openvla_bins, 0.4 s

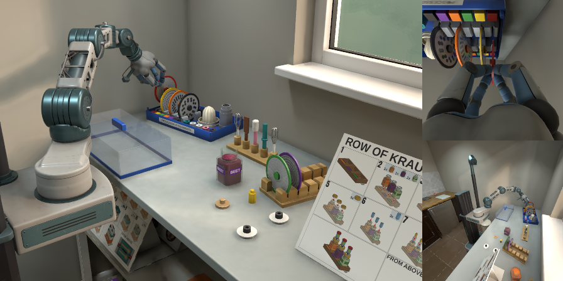R -215 -241 1970, 45 52 73, -15 -76 63, 6, tips 0 -12 158, 13 0 158, 0 13 157, -13 0 157. Base. Camera 701, -1 -92 -39

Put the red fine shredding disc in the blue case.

129 141 134 127 126 125 0 128 128 128 128 128 128 128 128 128 128 128 128 128 128 128
